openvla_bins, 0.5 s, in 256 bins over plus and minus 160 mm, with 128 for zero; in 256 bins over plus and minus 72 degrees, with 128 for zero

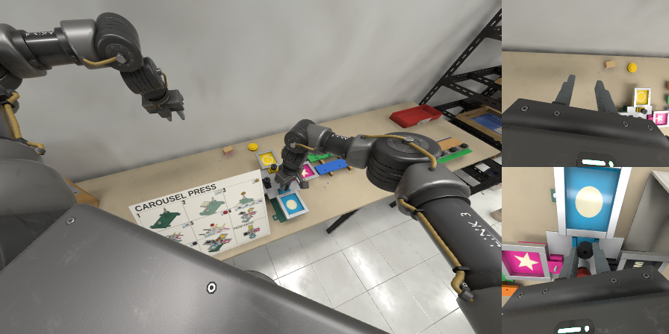R 149 84 727, 0 61 79, -79 48 -38, 27. L -281 -188 626, -4 20 98, 99 -13 6, 38. Base. Head 20 52. Camera 728, 0 -62 -79

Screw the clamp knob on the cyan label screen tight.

128 128 128 128 174 186 0 128 128 128 128 128 128 88 128 128 128 128 128
